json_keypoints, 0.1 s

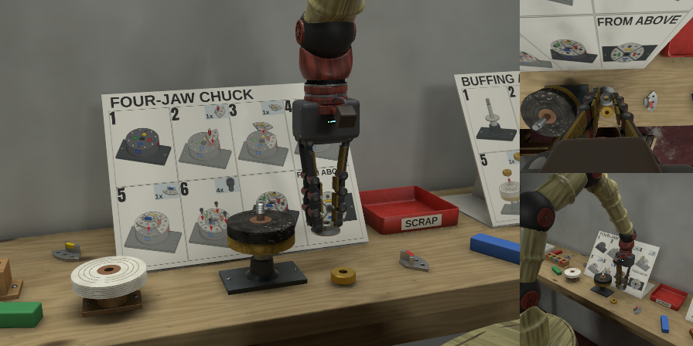R 575 -193 83, -1 1 -100, -30 -96 0, 24. Camera -79 350 381, 81 -52 -26, -55 -84 -3
{"arm": {"points": [577.0, -193.2, 203.4, 582.0, -171.6, 83.4, 569.0, -213.5, 83.4]}}

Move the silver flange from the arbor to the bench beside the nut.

{"arm": {"points": [575.1, -191.7, 168.4, 579.4, -175.3, 48.4, 569.4, -207.5, 48.4]}}
